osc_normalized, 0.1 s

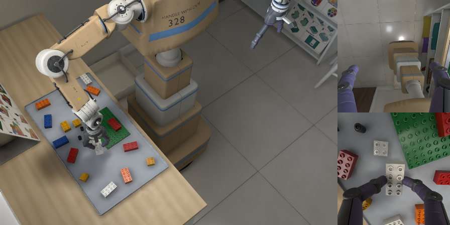R 177 -528 67, 0 0 -100, 37 93 0, 25, tips 0 -19 145, 0 22 146. L 383 143 497, 0 0 -100, 0 -100 0, 126, tips 0 75 146, 0 -74 147. Base. Camera 878 -799 1458, -39 38 -84, 62 78 6

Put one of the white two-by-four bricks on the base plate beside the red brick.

[-0.045, 0.070, 0.006, 0.002, -0.005, -0.274, 0.84, 0.000, 0.000, 0.000, 0.000, 0.000, 0.000, 0.000, 0.000, 0.000, 0.000, 0.000, 0.000, -1.00, 0.000, 0.000, 0.000, 0.000, 0.000, 0.000, 0.000, 0.000, 0.000]
